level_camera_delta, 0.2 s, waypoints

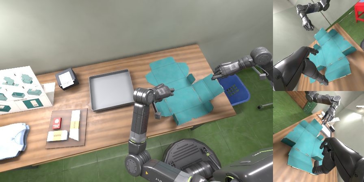R 463 737 430, -17 98 9, -96 -15 -26, 29, tips 16 16 107, 16 77 107, 6 44 75, -9 40 66, -21 39 60. L 130 736 311, 7 98 19, -90 14 -42, 96, tips 15 12 123, 23 -106 124, 6 -105 126, -10 -40 66, -21 -39 59. Base. Camera 910, -2 90 43, 100 3 0

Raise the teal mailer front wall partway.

R500502492499501499499t500502499i500498500m500500500r500500500l500500500 L510502505498500501500t500498501i500504501m500502500r500500500l500500500
